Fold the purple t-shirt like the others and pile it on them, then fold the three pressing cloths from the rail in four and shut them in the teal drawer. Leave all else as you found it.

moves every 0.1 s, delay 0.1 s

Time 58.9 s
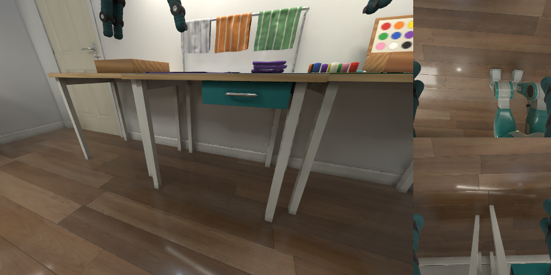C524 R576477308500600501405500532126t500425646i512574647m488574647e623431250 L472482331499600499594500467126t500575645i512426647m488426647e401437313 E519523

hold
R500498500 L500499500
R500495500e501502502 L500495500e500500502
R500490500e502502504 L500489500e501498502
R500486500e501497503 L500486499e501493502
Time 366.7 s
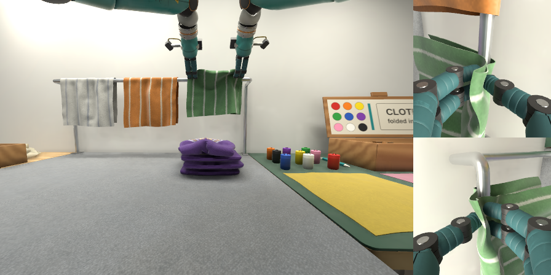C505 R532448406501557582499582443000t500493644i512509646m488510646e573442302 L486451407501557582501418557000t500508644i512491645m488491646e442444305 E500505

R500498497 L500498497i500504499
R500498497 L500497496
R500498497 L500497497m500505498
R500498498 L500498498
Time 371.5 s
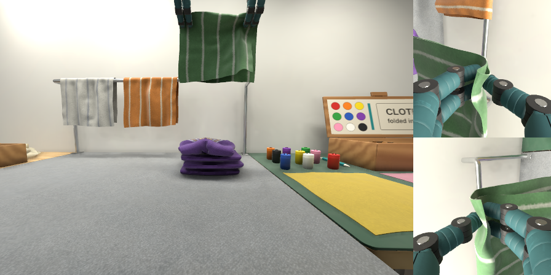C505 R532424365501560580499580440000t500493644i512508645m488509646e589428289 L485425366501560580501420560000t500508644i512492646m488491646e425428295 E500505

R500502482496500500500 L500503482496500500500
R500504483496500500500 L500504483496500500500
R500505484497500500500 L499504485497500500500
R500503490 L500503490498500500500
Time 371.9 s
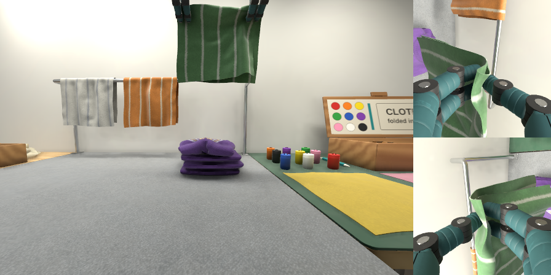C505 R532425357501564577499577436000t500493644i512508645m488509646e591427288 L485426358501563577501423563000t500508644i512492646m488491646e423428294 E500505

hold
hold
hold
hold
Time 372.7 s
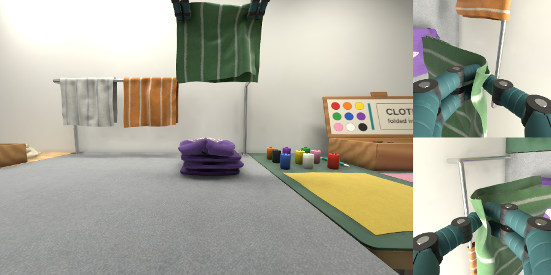C505 R532425356501564577499577436000t500493644i512508645m488509646e591427288 L485427357501564577501423564000t500508644i512492646m488491646e423428294 E500505

hold
hold
hold
hold
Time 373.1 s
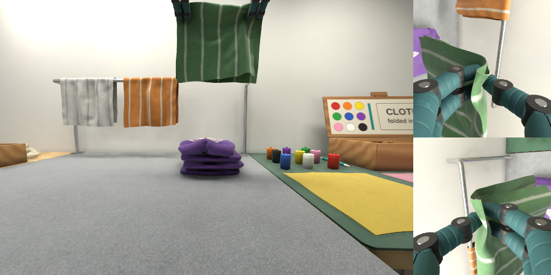C505 R532425356501564577499577436000t500493644i512508645m488509646e591427288 L485427357501564577501423564000t500508644i512492646m488491646e423428294 E500505

hold
hold
hold
hold
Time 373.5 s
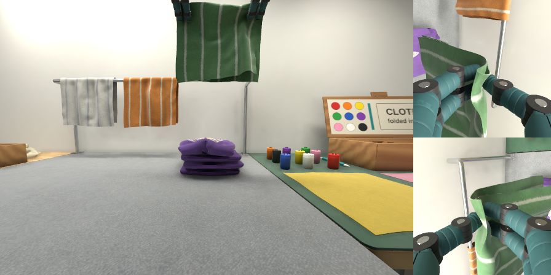C505 R532425356501564577499577436000t500493644i512508645m488509646e591427288 L485427357501564577501423564000t500508644i512492646m488491646e423428294 E500505

hold
hold
hold
hold
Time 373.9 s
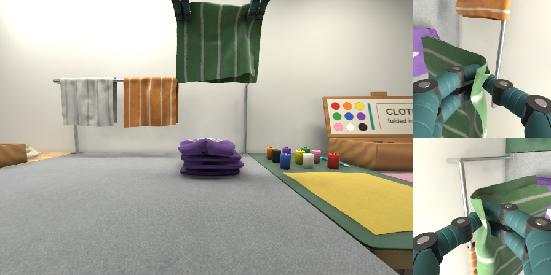C505 R532425356501564577499577436000t500493644i512508645m488509646e591427288 L485427357501564577501423564000t500508644i512492646m488491646e423428294 E500505

hold
hold
hold
hold
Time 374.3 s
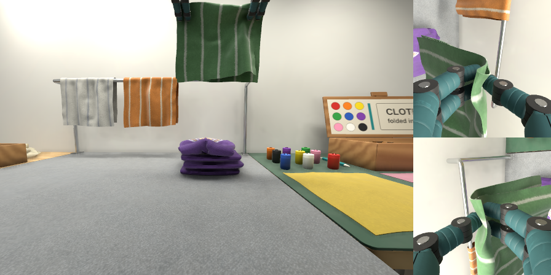C505 R532425356501564577499577436000t500493644i512508645m488509646e591427288 L485427357501564577501423564000t500508644i512492646m488491646e423428294 E500505

hold
hold
B499501498
B496505492
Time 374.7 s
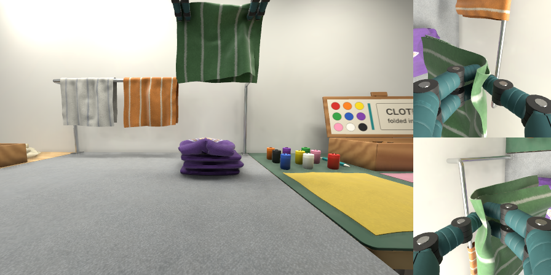C505 R532425357501564577499577436000t500493644i512508645m488509646e591427288 L485427357501564577501423564000t500508644i512492646m488491646e423428294 E500505

B491511483
B486517473
B482523464
B478528456
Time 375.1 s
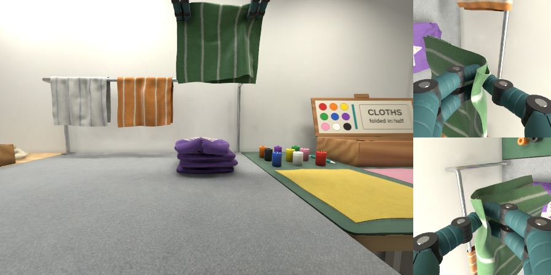C505 R532425357501564577499577436000t500493644i512508645m488509646e591427288 L485427357501564577501423564000t500508644i512492646m488491646e423428294 E500505

B476532451
B474535447
B473536445
B472537443
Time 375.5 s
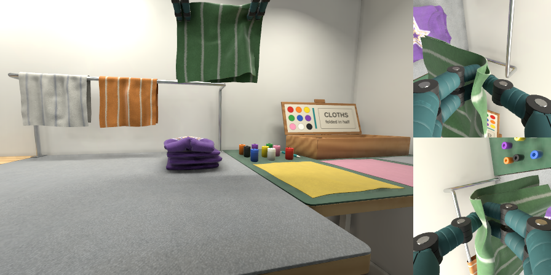C505 R532425356501564577499577436000t500493644i512508645m488509646e591427288 L485427357501564577501423564000t500508644i512492646m488492646e423428294 E500505

B473536443
B474534447
B476531452
B479528457
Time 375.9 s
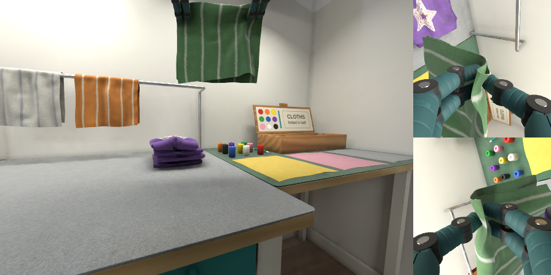C505 R532425356501564577499577436000t500493644i512508645m488509646e591427288 L485427357501564577501423564000t500508644i512492646m488492646e424428294 E500505

B483523464
B487517472
B491511482
B495505492
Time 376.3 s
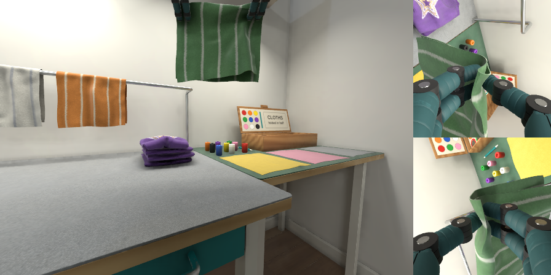C505 R532425356501564577499577436000t500493644i512508645m488509646e591427288 L485427357501564577501423564000t500508644i512492646m488492646e424428294 E500505

hold
hold
hold
hold
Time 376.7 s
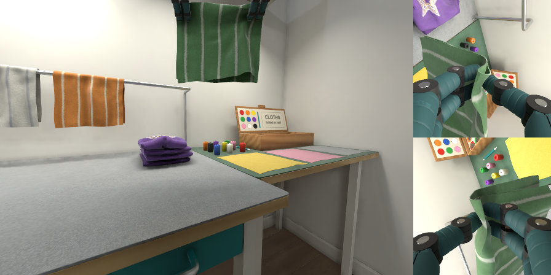C505 R532425357501564577499577436000t500493644i512508645m488509646e591427288 L485427357501564577501423564000t500508644i512492646m488492646e423428294 E500505

hold
hold
hold
hold
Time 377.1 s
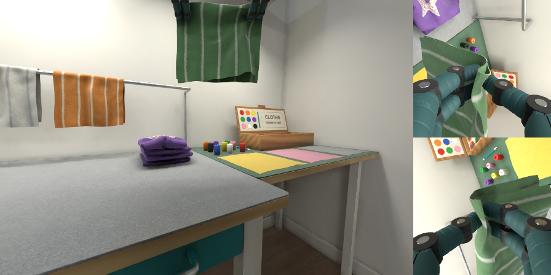C505 R532425356501564577499577436000t500493644i512508645m488509646e591427288 L485427357501564577501423564000t500508644i512492646m488492646e423428294 E500505

hold
hold
hold
hold
